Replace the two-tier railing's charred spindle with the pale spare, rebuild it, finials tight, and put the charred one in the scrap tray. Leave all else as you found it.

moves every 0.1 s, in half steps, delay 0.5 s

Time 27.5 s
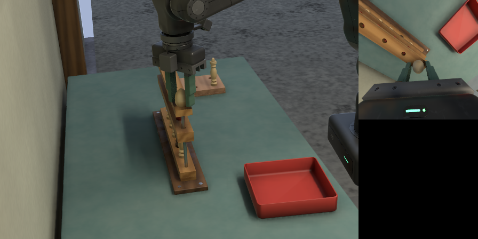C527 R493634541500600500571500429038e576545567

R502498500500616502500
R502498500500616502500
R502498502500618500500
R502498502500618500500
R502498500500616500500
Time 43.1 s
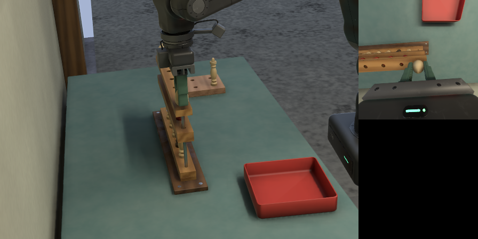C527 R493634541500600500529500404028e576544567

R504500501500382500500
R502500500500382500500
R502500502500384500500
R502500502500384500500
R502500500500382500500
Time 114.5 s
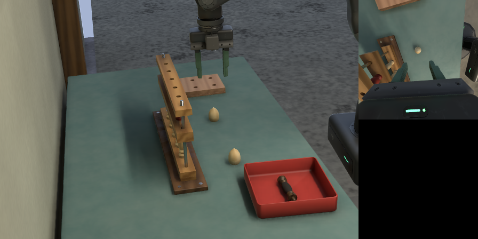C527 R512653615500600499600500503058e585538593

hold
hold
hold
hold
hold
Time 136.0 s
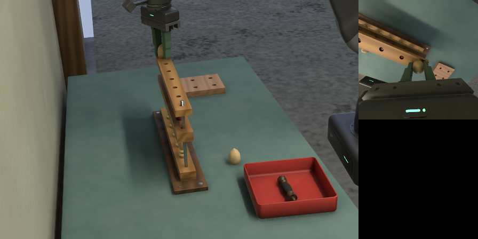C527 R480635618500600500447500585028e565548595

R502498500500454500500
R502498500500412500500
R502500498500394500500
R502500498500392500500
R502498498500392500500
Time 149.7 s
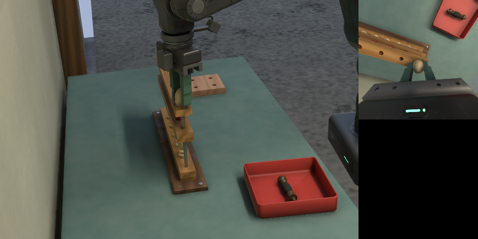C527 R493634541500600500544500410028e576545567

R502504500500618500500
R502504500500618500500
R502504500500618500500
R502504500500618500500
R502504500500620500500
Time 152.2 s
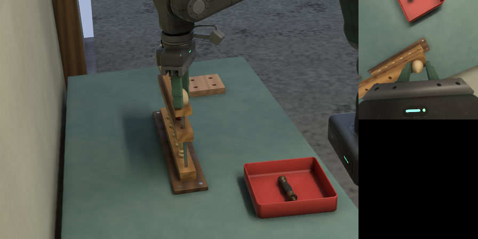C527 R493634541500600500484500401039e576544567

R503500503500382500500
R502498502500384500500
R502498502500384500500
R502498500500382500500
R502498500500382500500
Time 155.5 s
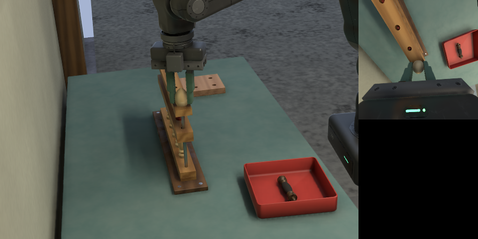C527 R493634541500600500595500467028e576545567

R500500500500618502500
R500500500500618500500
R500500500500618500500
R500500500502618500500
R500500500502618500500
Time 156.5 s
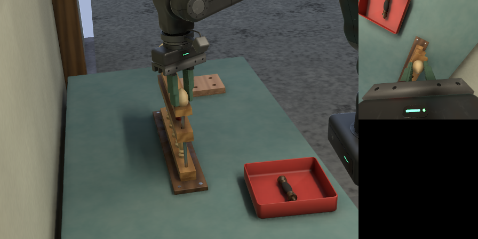C527 R493634541500600500415500447028e576545567

R502500500500566500500
R502500500500524500500
hold
R502498502500492500500
R502498502500450500500
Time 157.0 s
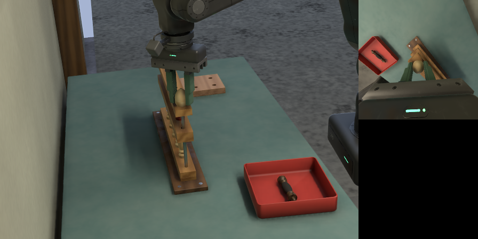C527 R493634541500600500416500554028e576545567

R503498503500406500500
R503498503500386500500
R502498500500382500500
R502498500500382500500
R502498500500384500500
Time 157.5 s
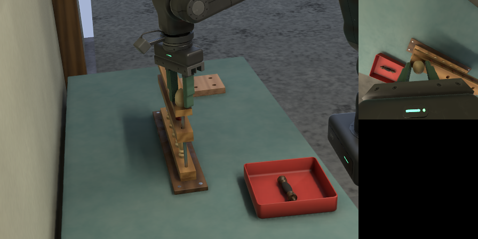C527 R493634541500600500434500575039e576545567

R502498502500384500500
R502498502500382500500
R502498502500382500500
R504498501500382500500
R504498501500384500500
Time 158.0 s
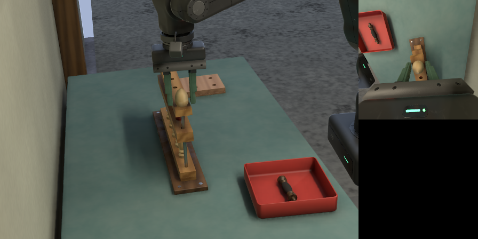C527 R493634541500600500402500482039e576545567

R502498500500384500500
R502498502500382500500
R502498502500382500500
R502498502500384500500
R502498500502384500500
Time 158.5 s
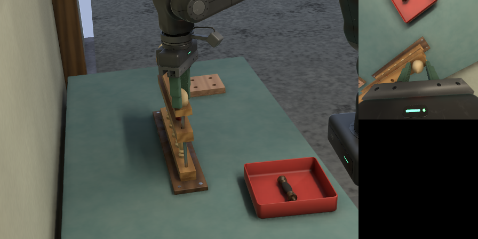C527 R493634541500600500474500404039e576545567

R502498500502382500500
R504498501500382500500
R502500502500384500500
R502498502500384500500
R502498500500382500500
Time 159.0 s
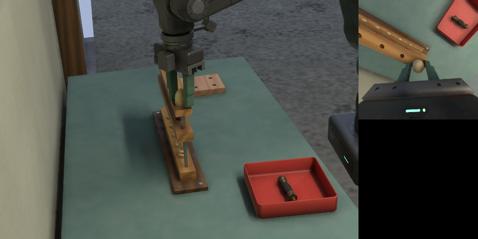C527 R493634541500600500575500434039e576545567

R504498501500382500500
R503498503500384500500
R502498502500384500500
R502498502500382500500
R502500500500390500478
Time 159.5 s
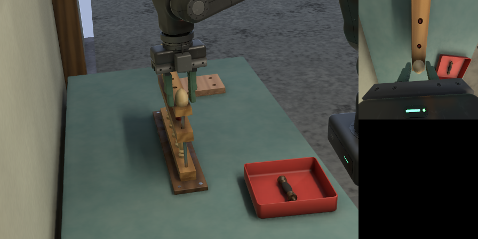C527 R493634541500600500592500539039e576545567

R502498500500434500500
R502498500500478500500
hold
hold
hold
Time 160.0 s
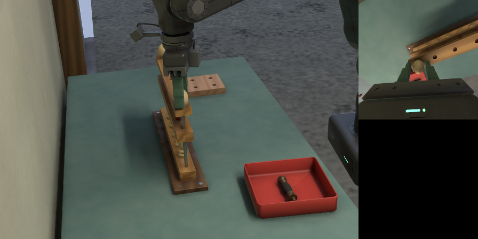C527 R493634541500600500505500600039e576545567

hold
hold
R504498501498550500500
R504498501498600500500
R502498500500616500500
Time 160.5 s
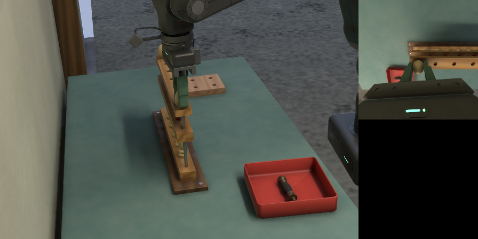C527 R493634541500600501475499597028e576545567

R502498500500618502500
R502498498500618502500
R502498498500618500500
R502498498500618502500
R502498498500620502500
R502498498500620502500
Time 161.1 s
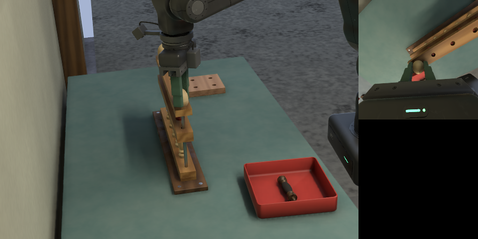C527 R493634541500600501543499590028e576545567

R502498498500618502500
R500498498500618502500
R500498498500618502500
R500498498500618502500
R500498498500618502500
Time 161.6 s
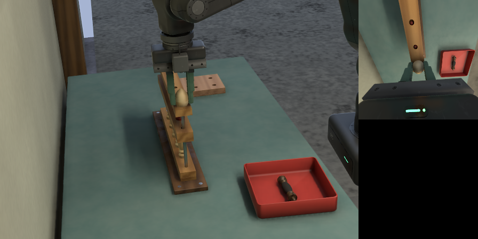C527 R493634541500600501600500500028e576545567

R500498500502620502500
R500498500502620502500
R500498500502618502500
R500498500502618500500
R500498500502618500500
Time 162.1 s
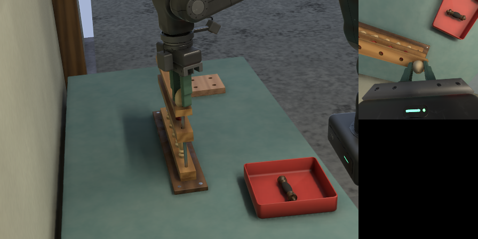C527 R493634541501600500544500410028e576545567

R500498500502618500500
R500498502502618500500
R500498502502618500500
R502498502502620500500
R502498502500620500500
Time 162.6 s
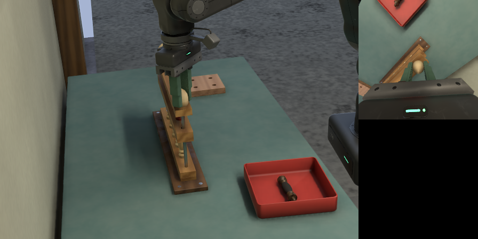C527 R493635541500600499438500422028e576545567

R502498502500618500500
R502498500500608500511
R502498500500568500500
hold
hold
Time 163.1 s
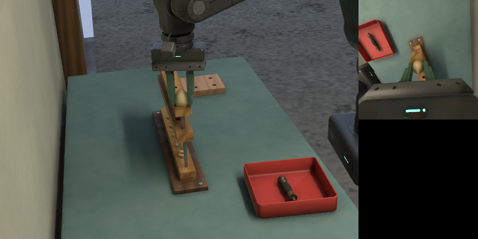C527 R493635541499600500403500523028e576545567

R503500503500494500500
R503500503500454500500
R502498502500412500500
R502498500500394500500
R502498500500392500500
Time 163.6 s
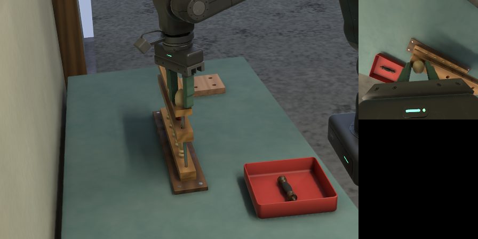C527 R493635541500600500435499576039e576545567

R502498500500392500500
R502498502500400500478
R503498503500438498500
R503498503500478498500
hold
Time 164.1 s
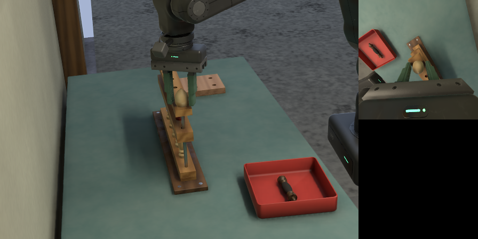C527 R493635541499600500402499520039e576545567

R502498500500508500500
R502498500500546500500
R502498500500586500500
R502498500500608502500
R502498502500614502500
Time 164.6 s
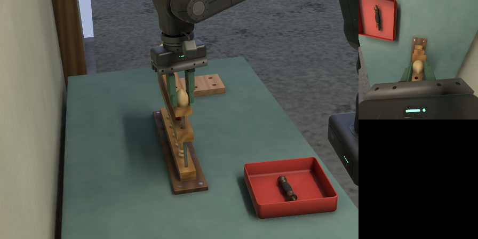C527 R493635541500600500407500463028e576545567

R502498502500614500500
R502498502500606500500
R503498503500568500500
R503498503500528502500
hold
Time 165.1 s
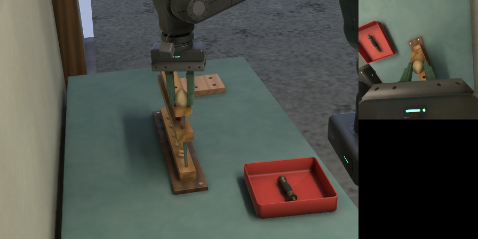C527 R493635541500600500403500525029e576545567

R502498500
R502498500500504500532
hold
hold
hold
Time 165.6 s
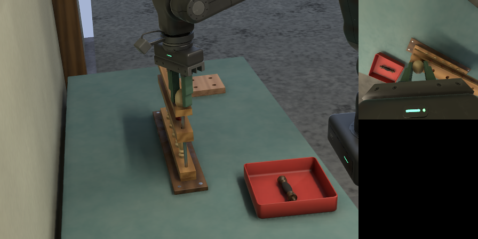C527 R493635541500600500434500575028e576545567

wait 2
R502496502
R502486502
R504468501
R504442501
R508420502500498500500
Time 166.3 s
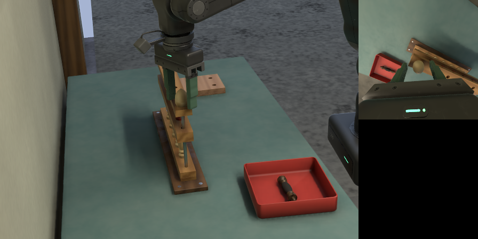C527 R493635541500600500435500576060e576545567

R529420507500494500500
R555430511500490500500
R573448513500486500500
R579466514500482500500
R561480512500486500500
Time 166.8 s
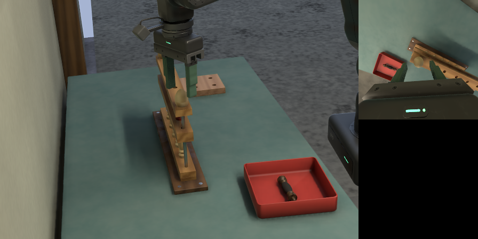C527 R493625541500600500435500576060e578544568

R539488507500490498500
R518494504
R505498503
hold
hold
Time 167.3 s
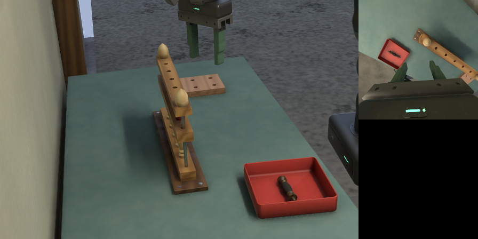C527 R509611544499600500426499568060e594537574

hold
hold
hold
R502498502
hold
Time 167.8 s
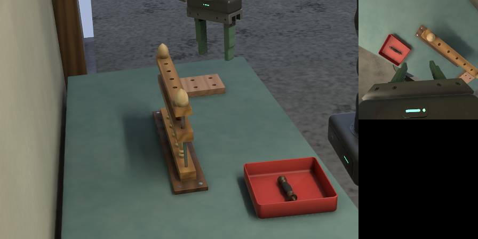C527 R513610544500600500424500565060e598535576

hold
hold
hold
hold
hold
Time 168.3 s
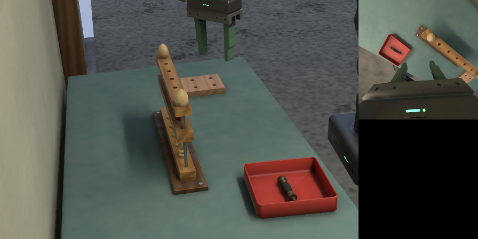C527 R512610544500600500424500565060e598535576

done
